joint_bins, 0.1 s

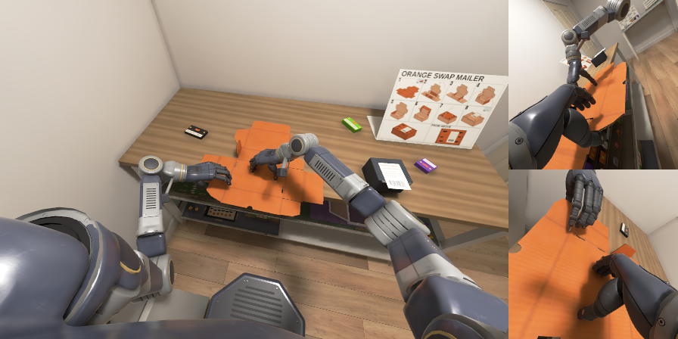R joints 10 55 -67 62 71 -59 -38, 536 63 16, 2 1 -100, 24 97 2, 84, tips 14 -4 124, 21 96 125, 4 95 125, -13 97 122, -28 98 106. L joints 57 17 -30 86 73 -97 -82, 437 215 31, 18 -42 -89, -35 82 -45, 61, tips 15 -9 124, 21 -84 125, 4 -84 125, -12 -85 121, -28 -87 109. Torso joints 562. Base. Head 12 53. Camera 103 15 615, 59 12 -80, 20 -98 0

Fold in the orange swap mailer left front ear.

128 128 128 128 128 128 128 224 128 128 128 128 128 128 128 128 128 128 128 128 128 128 128 124 129 125 138 123 128 141 156 128 128 128 128 128 128 128 128 128 128 128 128 128 128 128 128 128 128 128 128 128
